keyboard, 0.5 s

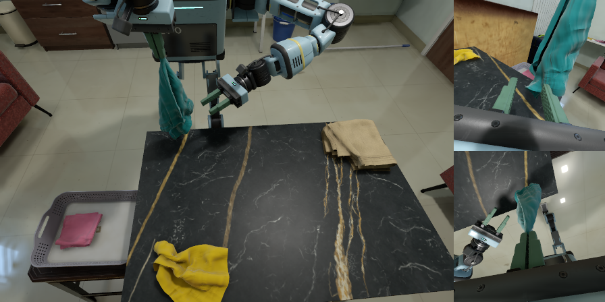R -163 336 542, 2 98 18, -100 1 6, 2. L -53 544 569, -81 21 -55, -57 0 82, 40. Base. Camera 1471, 1 81 58, 100 -1 0

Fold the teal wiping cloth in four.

R> a1 r1 e6 x1 L> a6 w1 q2
